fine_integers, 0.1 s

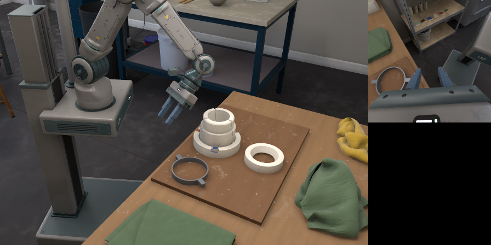R 382 -218 943, -54 -39 -74, -59 80 1, 43. Base. Camera 533 -1280 1615, -7 84 -54, 100 9 1
38203,-21847,94283,7655,-23059,2761,4316,0,0,0

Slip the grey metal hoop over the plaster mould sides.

38396,-22886,93149,10369,-21912,4007,4623,21,-1,3
